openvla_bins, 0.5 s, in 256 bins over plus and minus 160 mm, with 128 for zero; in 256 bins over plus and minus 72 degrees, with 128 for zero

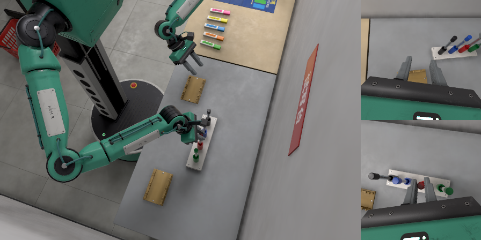R 84 61 1189, 54 32 78, 2 92 -40, 16. L 69 -218 1251, 62 63 47, -55 78 -30, 40. Base. Camera 2142, -4 -39 -92

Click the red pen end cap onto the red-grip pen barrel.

128 131 135 128 128 128 0 128 128 128 128 128 128 92 128 128 128
